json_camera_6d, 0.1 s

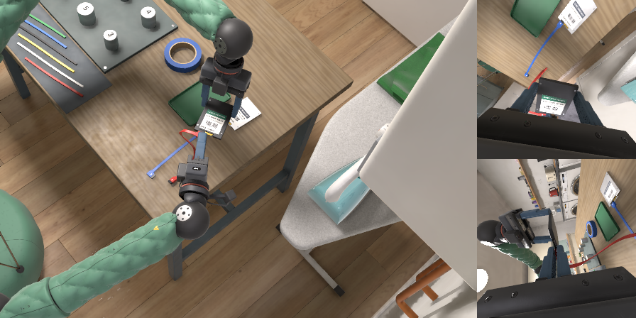R -87 -48 1376, 10 -89 45, -8 44 89, 5. L -46 -129 1408, -16 64 75, 93 35 -10, 69. Camera 1438, 8 -44 -89
{"right": {"position": [-0.087, -0.048, 1.376], "rotation": [0.992, 0.124, 0.025, -0.078, 0.444, 0.892], "gripper": 0.005}, "left": {"position": [-0.046, -0.129, 1.408], "rotation": [0.333, -0.681, 0.652, 0.929, 0.354, -0.104], "gripper": 0.069}}

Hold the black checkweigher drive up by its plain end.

{"right": {"position": [-0.085, -0.056, 1.380], "rotation": [0.991, 0.131, 0.022, -0.078, 0.445, 0.892], "gripper": 0.000}, "left": {"position": [-0.048, -0.126, 1.407], "rotation": [0.332, -0.672, 0.662, 0.928, 0.357, -0.103], "gripper": 0.059}}
